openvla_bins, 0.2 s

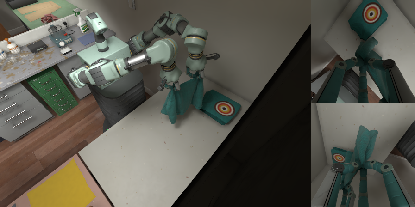R 88 -80 790, 23 48 85, -51 -68 53, 2, tips 0 -10 143, 7 5 142, -7 5 142. L 208 -141 826, 23 46 86, 52 69 -50, 0, tips 0 12 144, 4 -4 141, -6 -3 143. Base. Camera 901, -6 -62 -78

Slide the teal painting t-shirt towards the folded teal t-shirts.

128 128 128 128 128 128 41 128 128 128 128 128 128 128 128 128 128 128 128 128 128 128 44 128 128 128 128 128 128 128 128 128 128 128 128
